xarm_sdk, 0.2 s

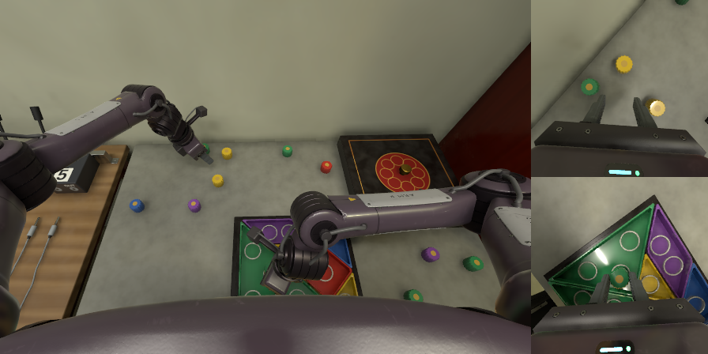R 261 -21 882, 13 22 -97, 87 -50 0, 35. L 632 187 864, 19 -26 -95, -80 -60 0, 50. Base. Camera 126 0 1499, 55 -2 -84, -3 -100 0
right.set_servo_cartesian([260.5, -21.5, 881.5, 179.9, -14.8, 60.2])
right.set_gripper_position(268)
left.set_servo_cartesian([632.0, 187.4, 863.7, 179.8, -19.1, -53.2])
left.set_gripper_position(384)
base.move(0.0, 0.0, 0.0)

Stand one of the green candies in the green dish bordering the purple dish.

right.set_servo_cartesian([259.6, -21.9, 882.0, 179.9, -14.8, 60.7])
right.set_gripper_position(251)
left.set_servo_cartesian([664.5, 199.3, 867.4, 179.9, -20.8, -32.8])
